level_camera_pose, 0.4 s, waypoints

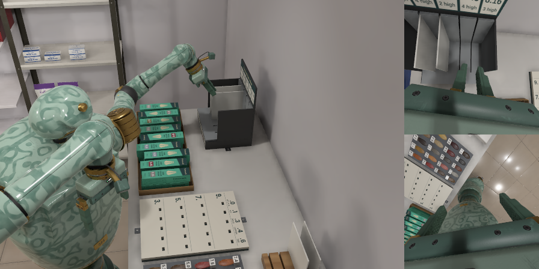R -218 733 689, 0 100 0, -54 0 -84, 110. L 55 907 1532, 58 82 -1, -3 1 -100, 20. Base. Camera 1140, 1 60 80, 100 -1 0
R446683422500600500446500416110 L514727633558582499497501400020 B500500500

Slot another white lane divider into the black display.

L526724600554582482468500405020
